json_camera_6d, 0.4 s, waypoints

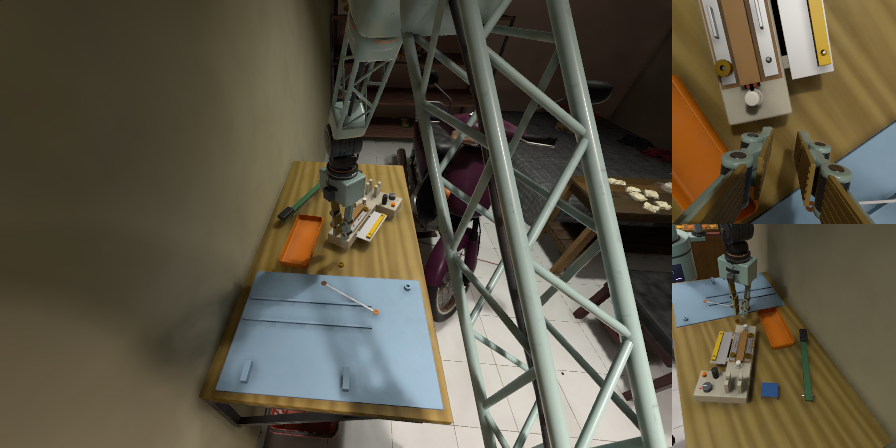R 18 29 923, 0 74 67, 65 51 -56, 27. Camera 760, 0 -74 -68
{"arm": {"position": [0.018, 0.029, 0.923], "rotation": [0.756, -0.441, 0.484, 0.654, 0.509, -0.559], "gripper": 0.027}}

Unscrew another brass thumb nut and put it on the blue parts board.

{"arm": {"position": [0.019, -0.025, 0.956], "rotation": [1.000, -0.018, 0.022, 0.029, 0.674, -0.738], "gripper": 0.027}}
